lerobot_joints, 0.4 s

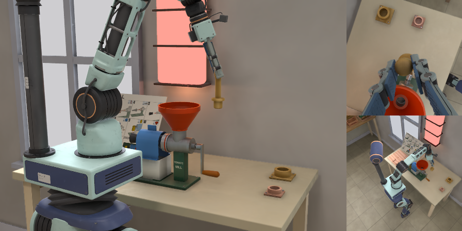R joints 86 22 93 99 -40 74 -115, 479 -155 424, 21 -27 -94, -78 -62 0, 26. Torso joints 399. Base. Camera -875 -852 573, 82 54 -20, 55 -84 -1
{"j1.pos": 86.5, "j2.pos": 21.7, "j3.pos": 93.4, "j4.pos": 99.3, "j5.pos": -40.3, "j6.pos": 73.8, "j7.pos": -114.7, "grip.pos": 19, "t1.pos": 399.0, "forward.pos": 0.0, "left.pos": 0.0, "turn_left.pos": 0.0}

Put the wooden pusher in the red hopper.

{"j1.pos": 87.1, "j2.pos": 13.3, "j3.pos": 101.7, "j4.pos": 97.8, "j5.pos": -32.7, "j6.pos": 79.7, "j7.pos": -104.4, "grip.pos": 12, "t1.pos": 399.0, "forward.pos": 0.0, "left.pos": -0.2, "turn_left.pos": 0.0}
